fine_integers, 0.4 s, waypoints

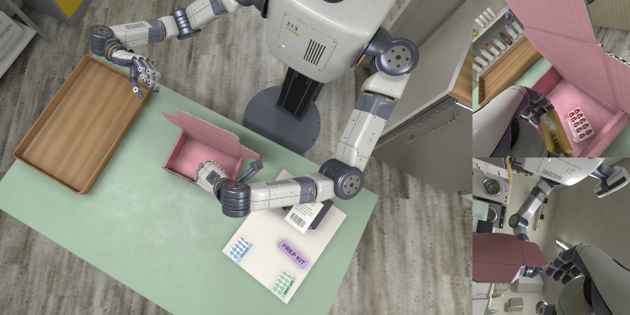R 472 -319 245, 64 74 -20, -63 65 42, 40, tips 15 20 124, 21 74 125, 4 75 125, -12 75 122, -27 77 109. L 555 -17 129, -7 1 -100, 14 99 0, 65, tips 15 -7 125, 21 -87 125, 4 -87 125, -13 -81 121, -27 -83 109. Base. Camera 650 124 1055, -19 -13 -97, -56 83 -1
47230,-31865,24464,-3817,18324,9296,3982,1503,1953,12441,2073,7420,12550,416,7451,12506,-1231,7533,12165,-2717,7700,10911,55498,-1722,12940,-2079,-30645,-82,6476,1521,-745,12459,2112,-8711,12529,413,-8730,12513,-1283,-8092,12136,-2713,-8272,10895,0,0,0

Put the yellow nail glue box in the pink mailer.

47206,-31863,24524,-3814,18321,9299,3987,1515,1920,12445,2074,7449,12545,415,7414,12525,-1234,7513,12162,-2719,7682,10912,54049,-5211,11831,-2386,-30676,-20,5037,1597,-2170,12405,2076,-7805,12519,426,-8130,12437,-1286,-8074,12134,-2741,-8331,10890,-23,-5,0
